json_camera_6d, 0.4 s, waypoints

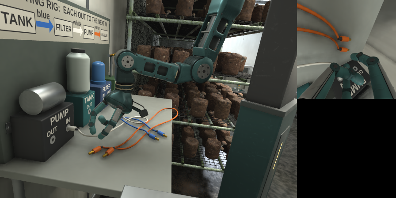R -150 107 569, -46 85 -26, -41 -47 -78, 32, tips 0 30 106, 18 11 153, -18 11 153. Base. Camera 333, 9 -95 -28
{"arm": {"position": [-0.150, 0.107, 0.569], "rotation": [0.784, 0.255, -0.566, -0.413, -0.467, -0.782], "gripper": 0.032, "thumb": [0.000, 0.030, 0.106], "index": [0.018, 0.011, 0.153], "middle": [-0.018, 0.011, 0.153]}, "base": [0.000, 0.000, 0.000]}

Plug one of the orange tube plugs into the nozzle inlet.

{"arm": {"position": [-0.150, 0.111, 0.569], "rotation": [0.785, 0.256, -0.565, -0.411, -0.468, -0.783], "gripper": 0.032, "thumb": [0.000, 0.029, 0.106], "index": [0.019, 0.011, 0.153], "middle": [-0.018, 0.011, 0.153]}, "base": [0.000, 0.000, 0.000]}
